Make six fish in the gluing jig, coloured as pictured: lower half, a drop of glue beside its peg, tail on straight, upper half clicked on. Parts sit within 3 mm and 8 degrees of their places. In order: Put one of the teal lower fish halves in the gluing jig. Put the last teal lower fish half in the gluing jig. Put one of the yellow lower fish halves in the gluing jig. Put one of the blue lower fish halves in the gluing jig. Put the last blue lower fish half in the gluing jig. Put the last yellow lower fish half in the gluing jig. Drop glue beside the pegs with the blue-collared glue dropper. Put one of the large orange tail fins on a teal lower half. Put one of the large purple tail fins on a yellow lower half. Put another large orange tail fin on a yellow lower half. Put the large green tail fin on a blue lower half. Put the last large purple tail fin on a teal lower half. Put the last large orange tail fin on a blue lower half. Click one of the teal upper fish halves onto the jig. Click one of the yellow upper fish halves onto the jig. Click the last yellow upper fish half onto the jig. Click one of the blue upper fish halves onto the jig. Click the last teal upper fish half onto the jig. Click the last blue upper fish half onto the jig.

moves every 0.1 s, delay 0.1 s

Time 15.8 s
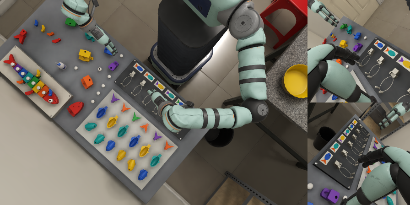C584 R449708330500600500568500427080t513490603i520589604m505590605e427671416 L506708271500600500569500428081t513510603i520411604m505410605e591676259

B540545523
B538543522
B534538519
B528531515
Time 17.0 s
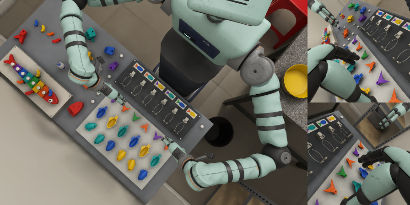C584 R459708280500600500576500435080t513490603i520589604m505590605e427670364 L521708226500600500576500435081t513510603i520411604m505410605e608676224

hold
hold
hold
hold
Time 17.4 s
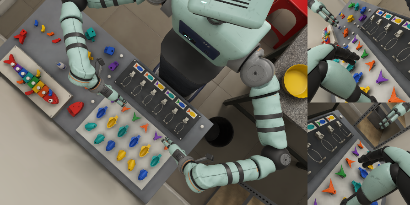C584 R459708279500600500576500435080t513490603i520589604m505590605e427670364 L522708225500600500576500435081t513510603i520411604m505410605e608676224

R500504493t500504501i500492501m500495500 L497504496t500496501i500508501m500505500
R500511484t500510501i500487501m500489500 L492511491t500490501i500513501m500511500
R500518474t500512501i500487500m500488500 L487518486500499500500t500488501i500513500m500512500
R500523467t500513500i500489500m500488500 L484522481t500487500i500511500m500512500
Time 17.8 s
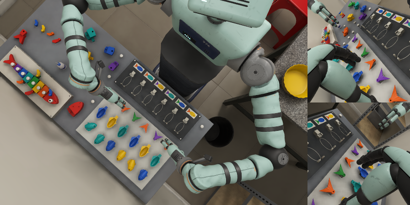C584 R459711276500600500576500435076t513494604i520581606m505584605e428672360 L520711224500600500576500435076t513506604i520419605m505416605e606677223

R500527462t500510500i500495500m500490500 L481526478499498501500t500490500i500505500m500510500
R500528459499500501500t500505500i500496500m500495500 L479529477t500496500i500504500m500505500
R501529459t500503500m500499500 L478530476499498500500t500497500m500501500
R501529459t500509500i500495500m500497500 L478530476499498500500t500491500i500505500m500503500
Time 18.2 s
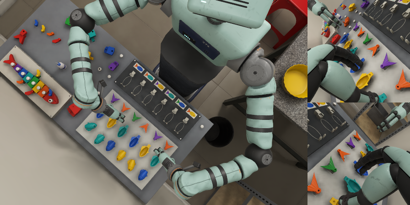C584 R459723259500600501576500435051t513507605i520571605m505571605e433680344 L511723214500600501577500437052t513493605i520429605m505429605e595685223

R500528460t500502500i500499500m500498500 L479529477499498501500t500499500i500501500m500501500
R499526463t500499500i500501500 L482526479t500493499i500503500m500505499
R500522472 L487522485498499500500t500503500i500498500m500501500
R501518483 L492516492498499500500m500499500
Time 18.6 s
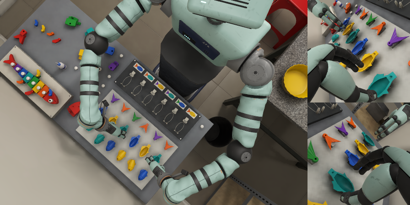C584 R459736241500600501576500435046t513511605i520569605m505570605e446687326 L502737203500600501579501439045t513489605i520432605m505431605e581691226

R501509493 L496507497
R501501500499500501500 Lm500499500
R500498502 L500498502
hold
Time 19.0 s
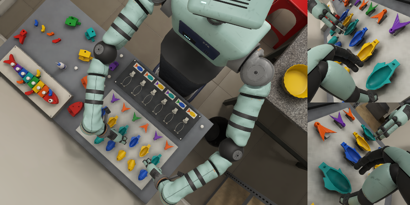C584 R459741236500600500576501435048t513509605i520570605m505570605e452689320 L500741200500600500579500439048t513491605i520430605m505430605e576692227

hold
R502507501t500502500i500497500m500497500 L500506502t500498500i500503500m500503500
R503514502t500505500i500495500m500495500 L499513503t500495500i500505500m500505500
R502514502m500495500 L499514503m500505500
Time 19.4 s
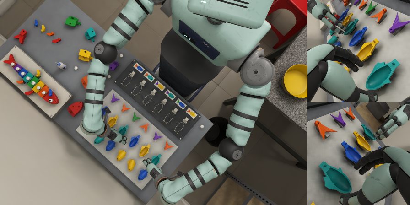C584 R459743236499600500576501435047t513509605i520569605m505569605e453690320 L500743200500600500579500439048t513491605i520431605m505431605e575693227

R500510502t500504500i500495500m500495500 L500510502t500496500i500505500m500505500
R500506502t500504500i500495500m500495500 L501506502t500496500i500505500m500505500
R501502502t500504500i500495500m500495500 L501502502t500496500i500505500m500505500
R501500502t500504500i500495500m500495500 Lt500496500i500505500m500505500
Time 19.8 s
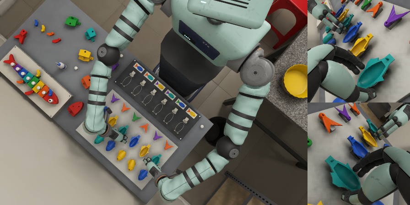C584 R459748235499600500576500435036t513514605i520563605m505563605e455692319 L500748201500600500579500439036t513486605i520437605m505437605e574696229

Rt500505500i500495500m500495500 Lt500495500i500505500m500505500
Rt500505500i500495500m500495500 Lt500495500i500505500m500505500
Rt500500499i501500500m500495500 Lt500499500i500501500m500505500
Rm500495500 Lm500505500
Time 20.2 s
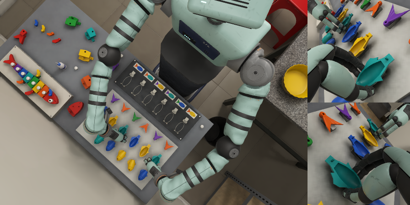C584 R459749235499600500576501435026t513518605i520558606m505556605e456692319 L500749201500600500579500439026t513482605i520442606m505444605e574696229

R501497503t500502500i500498500m500499500 L501497501t500498500i500502500m500501500
R501491503t500508499i499496499m500499499 L501490501t500491498i500504499m500501499
R501483503t501514498i499493499m500497498 L501482504t501486497i500506499m500503498
R503477509t501516496i499492498m500494497 L501478515t501483496i499508498m500506498
